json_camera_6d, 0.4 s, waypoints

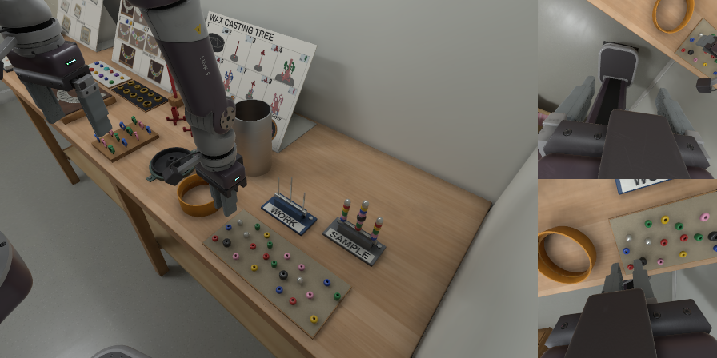R -91 54 665, 1 72 69, 71 48 -51, 20. L -318 -98 532, 1 71 70, 93 26 -27, 94. Base. Camera 592, -1 -71 -70
{"right": {"position": [-0.091, 0.054, 0.665], "rotation": [0.701, -0.498, 0.511, 0.713, 0.480, -0.511], "gripper": 0.020}, "left": {"position": [-0.318, -0.098, 0.532], "rotation": [0.373, -0.651, 0.661, 0.928, 0.256, -0.271], "gripper": 0.094}, "base": [0.000, 0.000, 0.000]}

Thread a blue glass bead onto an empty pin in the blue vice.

{"right": {"position": [-0.091, 0.103, 0.713], "rotation": [0.704, -0.501, 0.502, 0.710, 0.488, -0.509], "gripper": 0.020}, "left": {"position": [-0.318, -0.098, 0.532], "rotation": [0.373, -0.651, 0.661, 0.928, 0.257, -0.271], "gripper": 0.094}, "base": [0.000, 0.000, 0.000]}
